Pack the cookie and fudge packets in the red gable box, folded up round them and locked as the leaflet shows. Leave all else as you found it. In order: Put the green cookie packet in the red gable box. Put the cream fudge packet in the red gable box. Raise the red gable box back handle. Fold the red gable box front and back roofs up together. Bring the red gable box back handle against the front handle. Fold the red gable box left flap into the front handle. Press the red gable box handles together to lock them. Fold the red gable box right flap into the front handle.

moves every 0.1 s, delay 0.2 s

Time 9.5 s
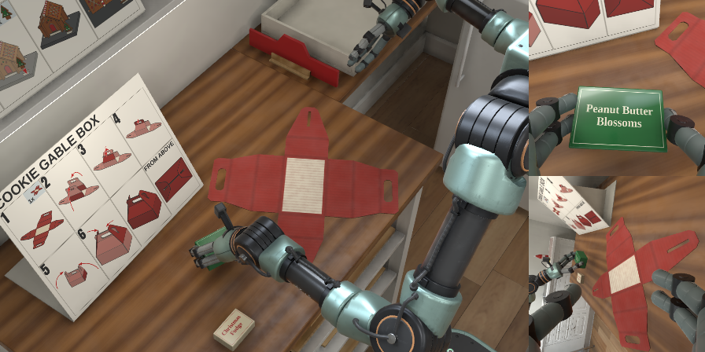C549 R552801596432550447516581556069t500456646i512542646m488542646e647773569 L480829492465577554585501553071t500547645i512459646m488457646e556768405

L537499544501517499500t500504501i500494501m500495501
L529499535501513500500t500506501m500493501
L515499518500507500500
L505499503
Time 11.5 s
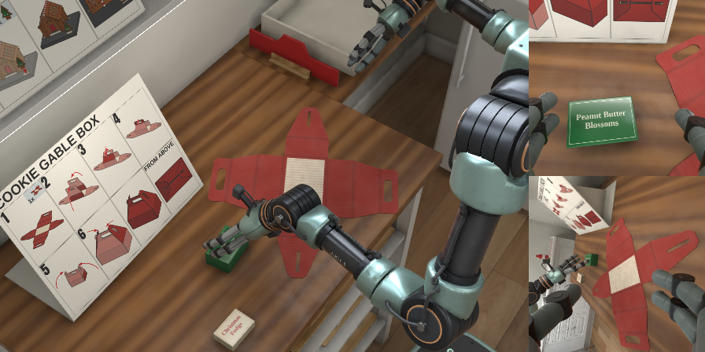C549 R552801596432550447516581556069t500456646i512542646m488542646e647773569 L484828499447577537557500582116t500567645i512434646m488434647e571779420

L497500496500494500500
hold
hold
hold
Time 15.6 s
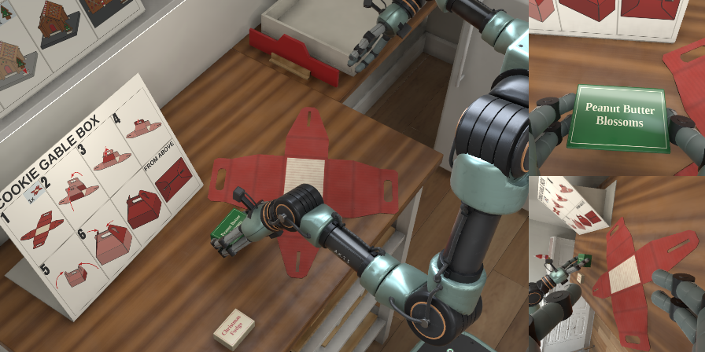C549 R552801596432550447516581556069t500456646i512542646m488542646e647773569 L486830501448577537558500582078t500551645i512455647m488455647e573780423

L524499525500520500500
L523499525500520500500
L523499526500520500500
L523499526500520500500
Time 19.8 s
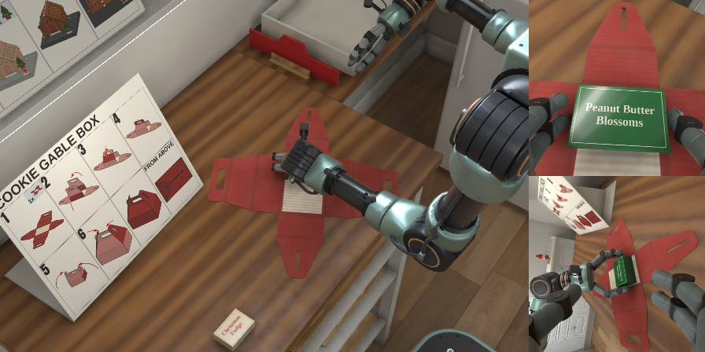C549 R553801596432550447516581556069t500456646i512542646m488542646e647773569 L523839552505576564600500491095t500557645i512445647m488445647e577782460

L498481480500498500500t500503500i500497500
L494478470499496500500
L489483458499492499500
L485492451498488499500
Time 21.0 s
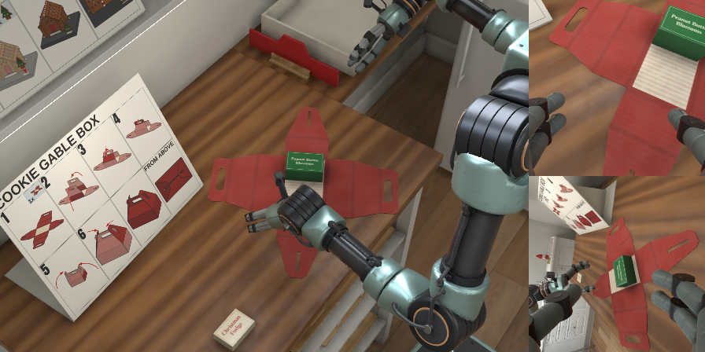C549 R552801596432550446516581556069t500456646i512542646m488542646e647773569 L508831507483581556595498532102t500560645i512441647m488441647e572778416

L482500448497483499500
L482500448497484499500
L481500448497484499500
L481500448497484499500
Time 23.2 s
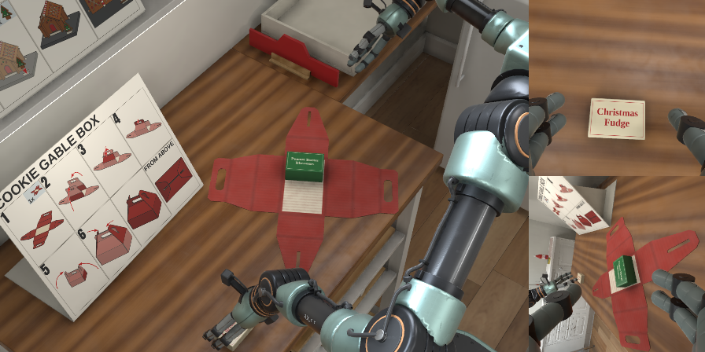C549 R552801596432550447516581556069t500456646i512542646m488542646e647773569 L486832450460587529560500580102t500560645i512441647m488441647e548736380

L503520500i500504500m500504500
L503518499t500498500i500505500m500504500
L503512500m500504500
Lm500504500
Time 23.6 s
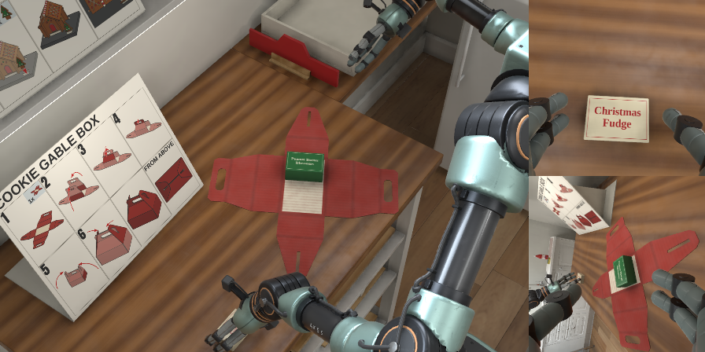C549 R552801596432550447516581556069t500456646i512542646m488542646e647773569 L486838450460587530560500580092t500554645i512444647m488444647e554745382

L501499500t500502500i500501500m500501500
Lt500496501i500504500m500504500
Lt500494500i500507500m500507500
Lt500488500i500512500m500512500
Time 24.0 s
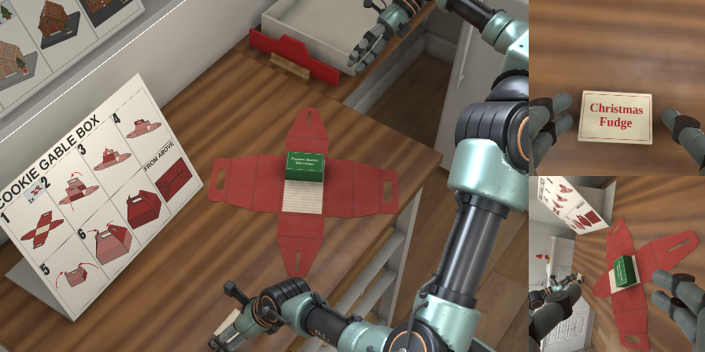C549 R552801596432550447516581556069t500456646i512542646m488542646e647773569 L486841450460587530560500580089t500554645i512448647m488448647e557749384

Li500512500m500512500
Lt500492500i500512500m500512500
Lt500495500i500505500m500505500
Lt500503500i500501500m500501500
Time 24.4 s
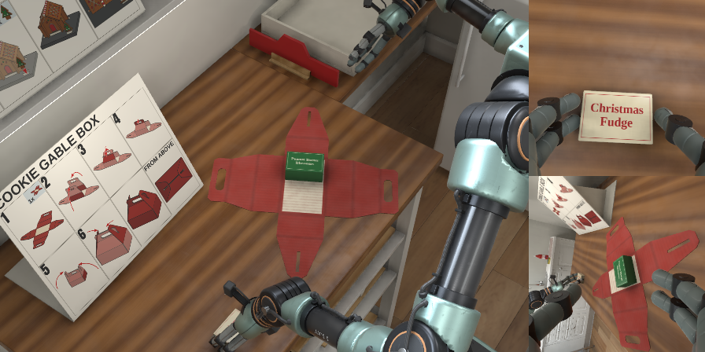C549 R552801596432550447516581556069t500456646i512542646m488542646e647773569 L486841450460587530560500580070t500545646i512458647m488458647e557749383

Lt500497500i500504499m500504499
Lt500491500i500508499m500508499
Lt500489499
Lt500486499i500511499m500512499
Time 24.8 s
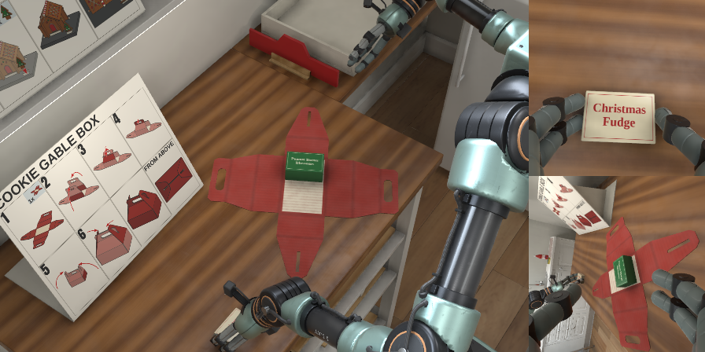C549 R552801596432550447516581556069t500456646i512542646m488542646e647773569 L486841450460587530560500580067t500545646i512461647m488461647e557749383

Li500512499
hold
Lt500486498
hold
L501498500
L501492500
L502484501
L505474508500503500500
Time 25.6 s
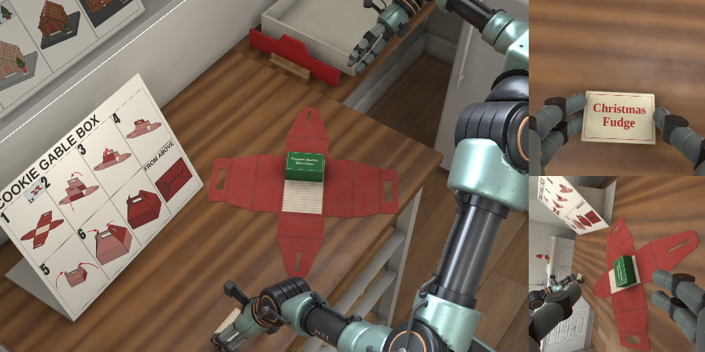C549 R552801596432550447516581556069t500456646i512542646m488542646e647773569 L486841450460587529559500580064t500544645i512463647m488462647e557749383

L509469517500507500500
L516478531500512500500
L521488544500517500500
L524495551501519499500
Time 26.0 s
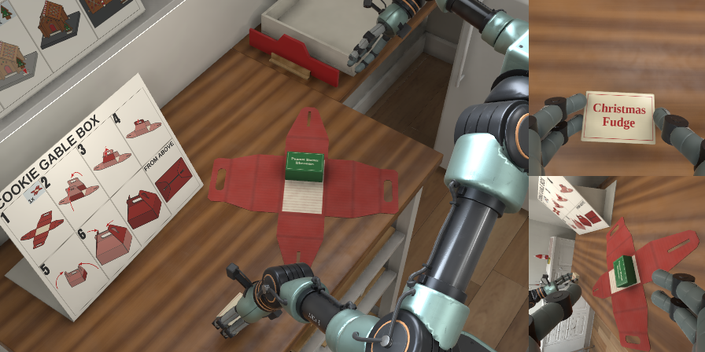C549 R552801595432550447516581556069t500456646i512542646m488542646e647773569 L488831455462587532565501576064t500544645i512463647m488462647e550739380

L524496551501520500500
L524497551500520500500
L524497550500520500500
L523497550500520500500
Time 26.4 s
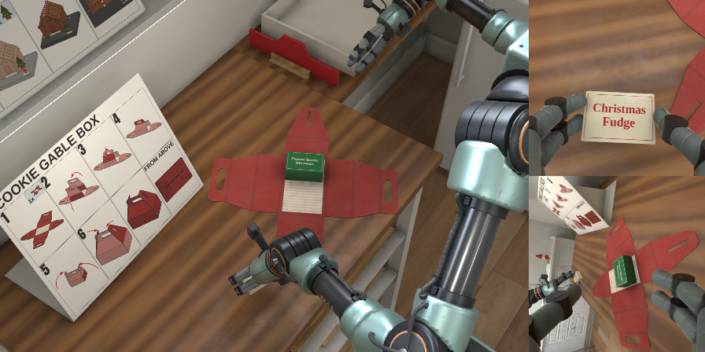C549 R552801596432550447516581556069t500456646i512542646m488542646e647773569 L498829476472587541583500556064t500544645i512463647m488462647e558754387

L523497550500520500500
L523497550500520500500
L523498550500520500500
L523498551500520500500
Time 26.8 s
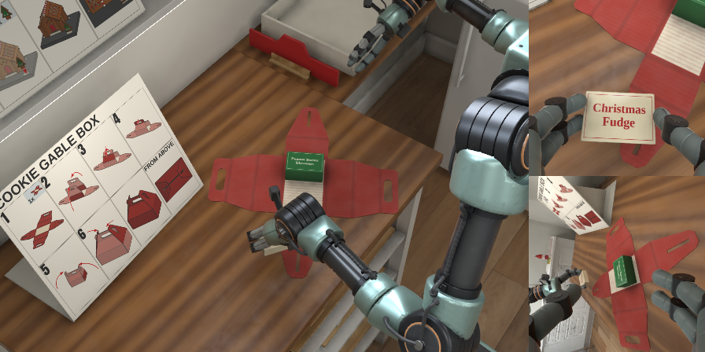C549 R552801596432550447516581556069t500456646i512542646m488542646e647773569 L508829497485587547595500530064t500544645i512463647m488462647e567772406

L522498550500519500500i500505499m500514498
L521500551500517500500
L518503550500515500500
L513504540500509500500
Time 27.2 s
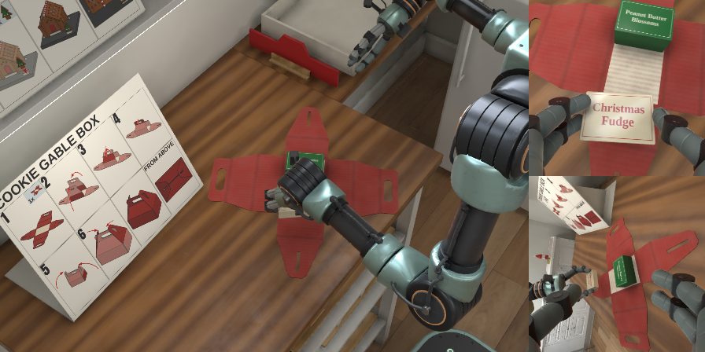C549 R552801596432550447516581556069t500456646i512542646m488542646e647773569 L518828519499587550600500502062t500543645i512467646m488461647e575782431

L507505528500504500500
L503504513
hold
L501499498501500500500
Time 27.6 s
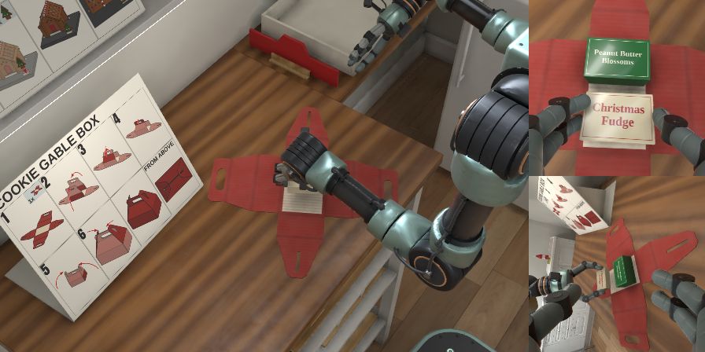C549 R553801596432550447516581556069t500456646i512542646m488542646e647773569 L522831535505587549600500490062t500543645i512467646m488461647e578783450

hold
hold
hold
hold
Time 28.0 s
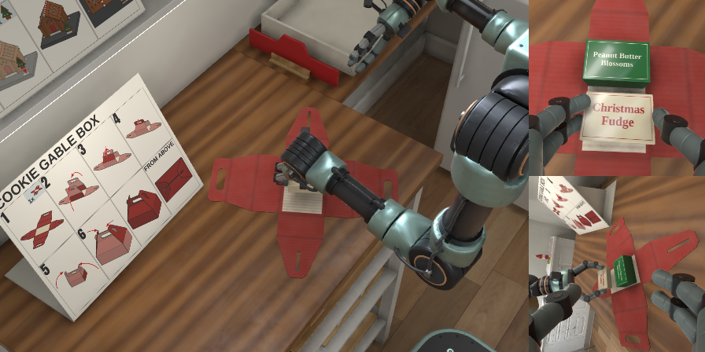C549 R553801596432550447516581556069t500456646i512542646m488542646e647773569 L523831535505587550600500490062t500543645i512467646m488461647e578783451

L499499498
hold
hold
L500499499
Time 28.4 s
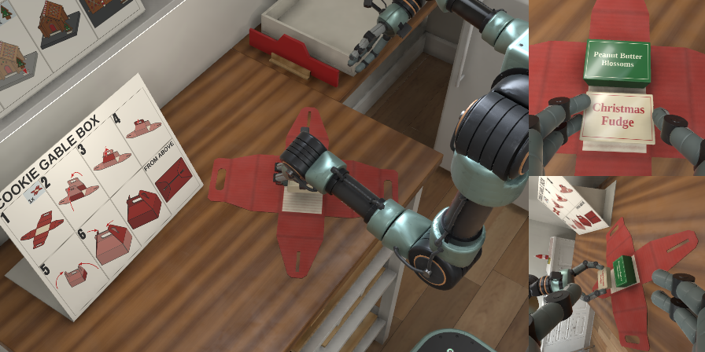C549 R553801596432550447516581556069t500456646i512542646m488542646e647773569 L522831534505587550600500490062t500543645i512467646m488461647e578783451

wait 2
L501504500
L501509501
L501515501
L501519502
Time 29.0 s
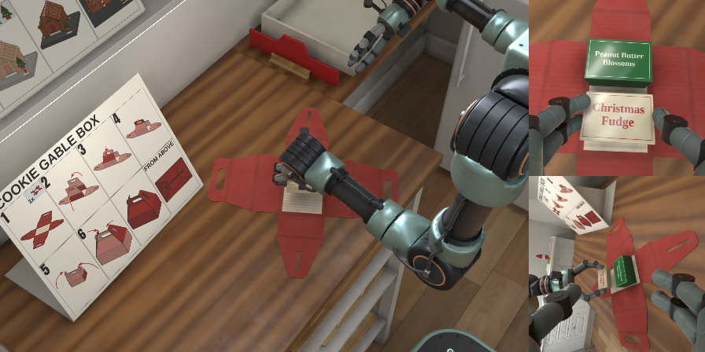C549 R553801596432550447516581556069t500456646i512542646m488542646e647773569 L522832535505587550600500490062t500543645i512467646m488461647e578783451

L501518502
L501512502t500490499i500504499m500511498
L501505500t500497500i500501500m500504500
Lt500501500i500499501m500499500
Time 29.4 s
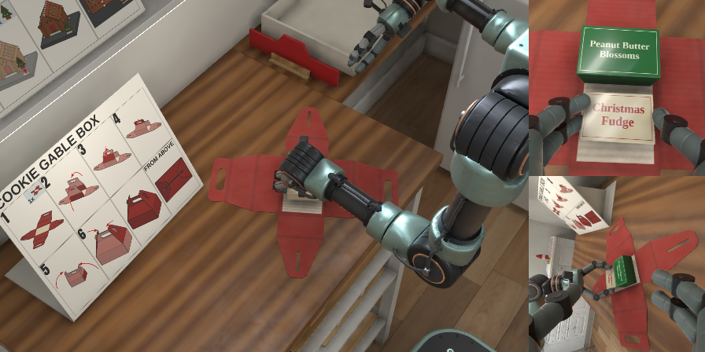C549 R552801596432550447516581556069t500456646i512542646m488542646e647773569 L522839536505587550600500490062t500543645i512467646m488461647e578783452

Lt500502500i500498501m500498500
Lt500503500i500496501m500497500
Lt500504500i500495501m500496500
Lt500508500i500483501m500492500
